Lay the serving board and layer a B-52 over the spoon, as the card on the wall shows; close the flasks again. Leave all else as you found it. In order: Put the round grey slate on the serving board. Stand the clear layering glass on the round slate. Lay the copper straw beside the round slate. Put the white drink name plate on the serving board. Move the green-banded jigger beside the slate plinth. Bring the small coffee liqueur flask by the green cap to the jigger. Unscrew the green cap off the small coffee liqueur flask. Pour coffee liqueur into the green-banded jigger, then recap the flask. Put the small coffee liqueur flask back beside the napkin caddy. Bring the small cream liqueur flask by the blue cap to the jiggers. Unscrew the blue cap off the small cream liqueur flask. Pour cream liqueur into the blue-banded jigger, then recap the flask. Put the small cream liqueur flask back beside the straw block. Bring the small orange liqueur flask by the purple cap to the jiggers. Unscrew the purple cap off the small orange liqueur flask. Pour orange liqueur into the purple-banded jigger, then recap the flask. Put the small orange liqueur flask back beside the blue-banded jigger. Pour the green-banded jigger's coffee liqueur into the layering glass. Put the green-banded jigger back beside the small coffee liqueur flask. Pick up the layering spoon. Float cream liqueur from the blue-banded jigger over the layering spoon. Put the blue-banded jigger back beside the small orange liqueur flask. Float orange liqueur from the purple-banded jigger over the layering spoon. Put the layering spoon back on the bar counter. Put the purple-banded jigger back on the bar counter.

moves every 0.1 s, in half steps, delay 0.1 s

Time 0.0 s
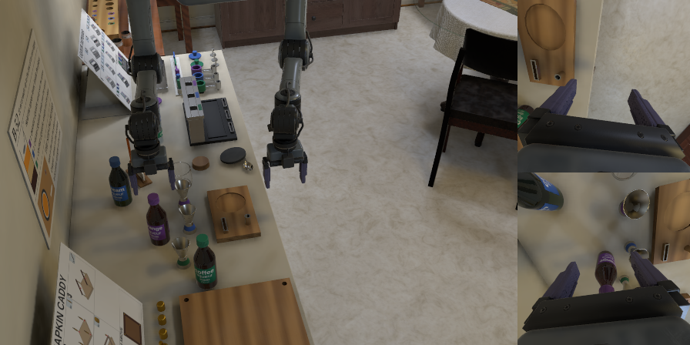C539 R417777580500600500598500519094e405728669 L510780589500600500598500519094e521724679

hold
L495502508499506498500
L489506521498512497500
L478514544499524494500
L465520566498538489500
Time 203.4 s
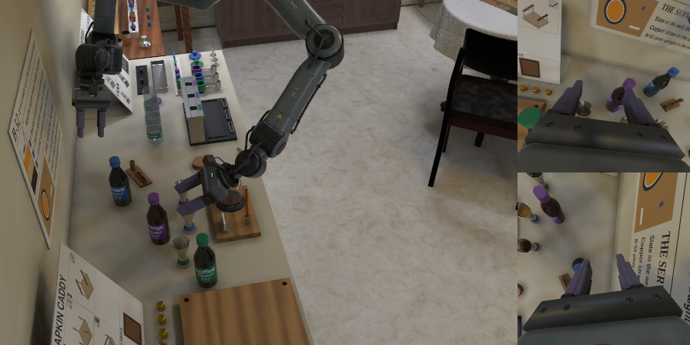C539 R374742597490590458414471458046e365724700 L438758550411544490486493599074e538680608

L496484505
L498494501
hold
hold
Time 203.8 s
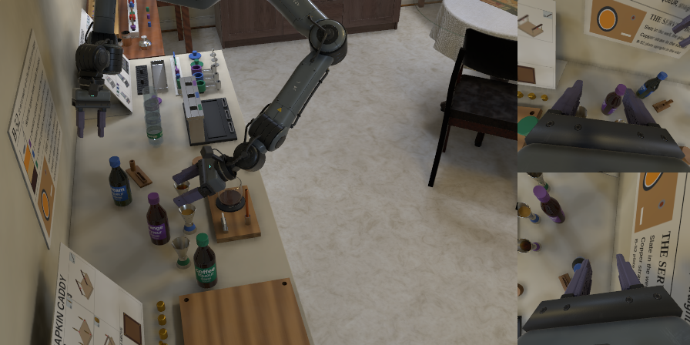C539 R374742597489590458414471458046e365724700 L437754551410543492488493599074e539679608

hold
B499501501
B495507510
B489517526
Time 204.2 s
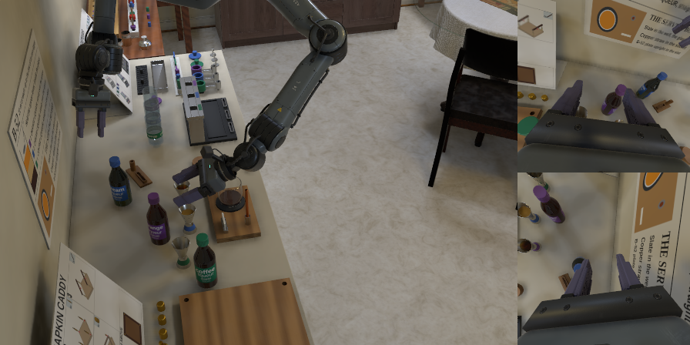C539 R374741597489590458414470458046e366724699 L438754551410543492487493599074e541679609

B481528543
B475536555
B471540561
B472539561
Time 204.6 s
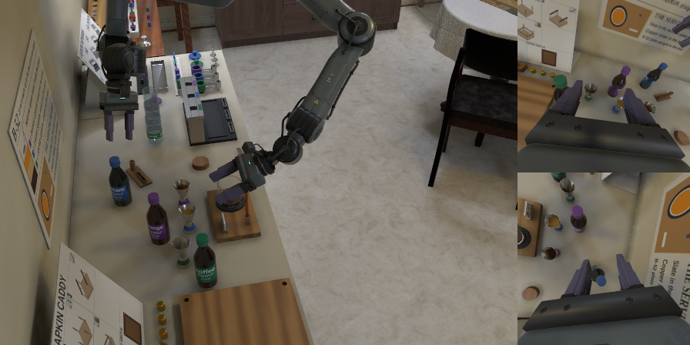C539 R406742591496590457421471447046e386724690 L475755554412543479474493596074e573679629

B475535554
B481527541
B489516524
hold
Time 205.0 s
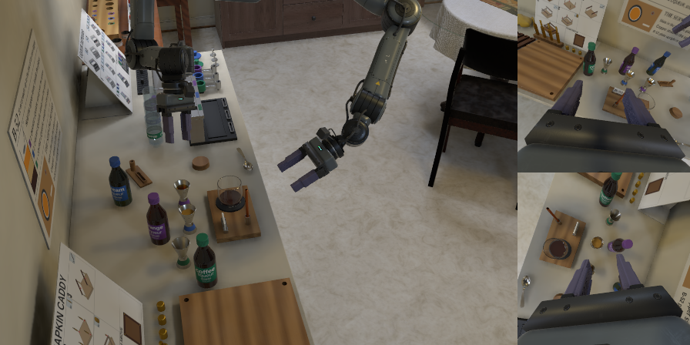C539 R442742590502590457430471435046e403724685 L516755564416543466459493591074e597679649

hold
hold
hold
hold
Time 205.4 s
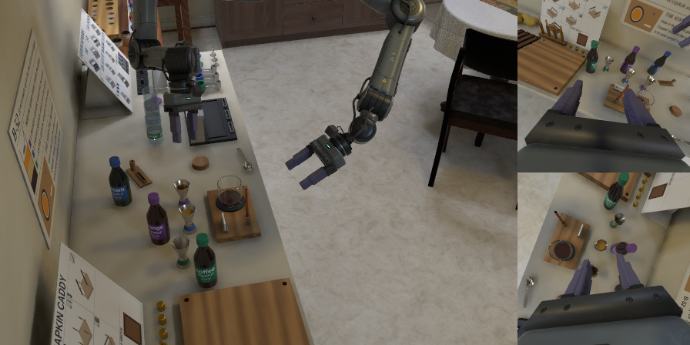C539 R442742590502590457430471435046e403724685 L515755564416543466459493591074e596679648

hold
L491510508507496496466
L479520520515490493500
L462534537524482490500
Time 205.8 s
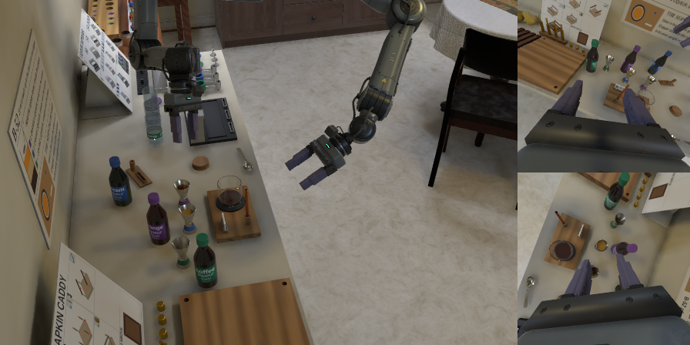C539 R442742590502590457430471435046e403724685 L514756565418546466457490590074e596679649

L449546555533474485500
L444550570535470481500
L446546576535468481500
L449542578532466480500
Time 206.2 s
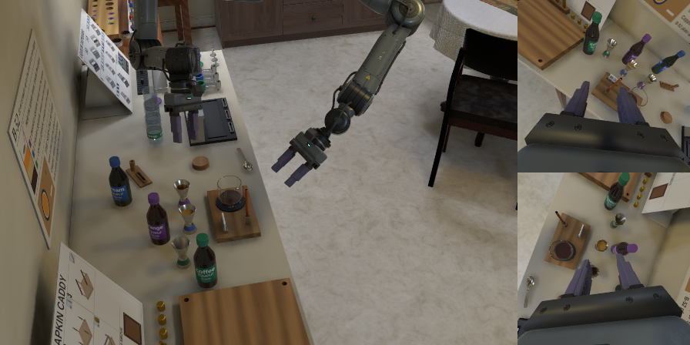C539 R442742590502590457430471435046e403724685 L503766578432563464438476575040e595683650

L451538581529466482500
L455536587526466484500
L458534589523466484500
L462532591520468483500
